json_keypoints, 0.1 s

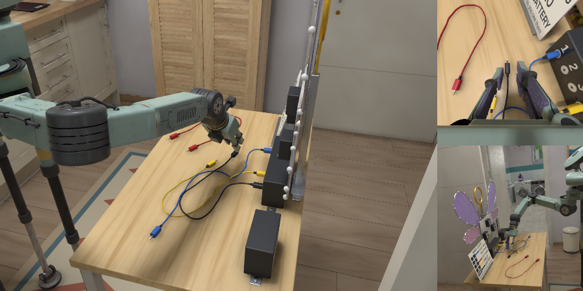R 622 402 72, 4 61 -79, 100 -8 0, 26. Base. Camera 1003 -451 675, -37 74 -55, 89 45 1
{"arm": {"points": [616.8, 329.1, 167.3, 599.1, 403.5, 72.1, 644.8, 400.0, 71.9]}, "base": [0.0, 0.0, 0.000]}

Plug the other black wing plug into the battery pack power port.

{"arm": {"points": [617.2, 326.1, 165.8, 594.7, 398.8, 70.2, 640.6, 398.3, 70.1]}}
